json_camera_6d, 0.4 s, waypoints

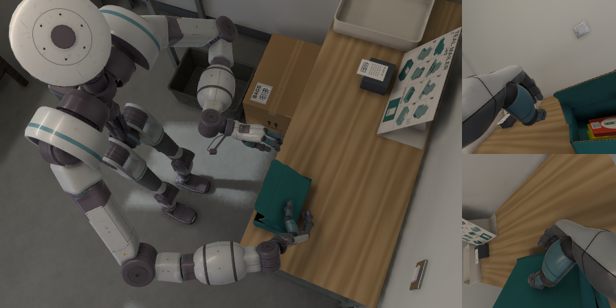R 258 215 1663, 13 -83 54, 73 45 51, 78, tips 20 9 153, 30 108 154, 6 108 154. L 154 -25 1634, 68 40 62, -72 19 67, 24, tips 22 -36 153, 29 -80 155, 6 -81 155. Base. Camera 2535, -11 -35 -93
{"right": {"position": [0.258, 0.215, 1.663], "rotation": [0.667, -0.332, -0.667, 0.733, 0.449, 0.510], "gripper": 0.078, "thumb": [0.020, 0.009, 0.153], "index": [0.030, 0.108, 0.154], "middle": [0.006, 0.108, 0.154]}, "left": {"position": [0.154, -0.025, 1.634], "rotation": [-0.152, 0.898, -0.412, -0.718, 0.186, 0.671], "gripper": 0.024, "thumb": [0.022, -0.036, 0.153], "index": [0.029, -0.080, 0.155], "middle": [0.006, -0.081, 0.155]}, "base": [0.000, 0.000, 0.000]}

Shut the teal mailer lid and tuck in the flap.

{"right": {"position": [0.257, 0.215, 1.664], "rotation": [0.669, -0.335, -0.663, 0.732, 0.450, 0.512], "gripper": 0.079, "thumb": [0.021, 0.008, 0.153], "index": [0.030, 0.108, 0.154], "middle": [0.006, 0.109, 0.154]}, "left": {"position": [0.130, 0.008, 1.596], "rotation": [-0.215, 0.957, -0.192, -0.587, 0.030, 0.809], "gripper": 0.024, "thumb": [0.022, -0.036, 0.154], "index": [0.029, -0.081, 0.155], "middle": [0.006, -0.081, 0.154]}, "base": [0.000, -0.001, 0.000]}
